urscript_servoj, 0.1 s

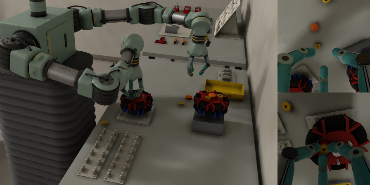R joints 76 3 -77 102 -150 132 172, 406 68 940, 0 0 -100, 57 82 0, 15, tips 0 -16 146, 15 8 146, -13 5 145. L joints 96 28 -93 53 -124 113 -7, 644 280 999, 0 0 -100, 99 11 0, 38, tips 0 27 147, 23 -14 147, -24 -14 147. Torso joints 368. Base. Camera 804 -1087 1651, -26 83 -50, 95 32 2
servoj([1.3324, 0.0474, -1.3368, 1.7723, -2.6225, 2.3104, 3.0035]) # right
rq_move(227) # right
set_thumb([0.000, -0.016, 0.146]) # right
set_index([0.015, 0.008, 0.146]) # right
set_middle([-0.013, 0.005, 0.145]) # right
servoj([1.6684, 0.4965, -1.6214, 0.9200, -2.1572, 1.9800, -0.1196]) # left
rq_move(186) # left
set_thumb([0.000, 0.027, 0.147]) # left
set_index([0.023, -0.014, 0.147]) # left
set_middle([-0.024, -0.014, 0.147]) # left
set_torso([0.368])
set_base([0.000, 0.000, 0.0000])

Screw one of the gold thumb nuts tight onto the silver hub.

servoj([1.3181, 0.0444, -1.3316, 1.7695, -2.6458, 2.3244, 3.0255]) # right
rq_move(254) # right
set_thumb([0.000, -0.012, 0.145]) # right
set_index([0.007, 0.007, 0.143]) # right
set_middle([-0.012, 0.004, 0.145]) # right
servoj([1.6680, 0.4952, -1.6217, 0.9159, -2.1566, 1.9798, -0.1222]) # left
set_thumb([0.000, 0.027, 0.146]) # left
set_middle([-0.023, -0.014, 0.147]) # left
set_base([0.000, 0.000, -0.0004])
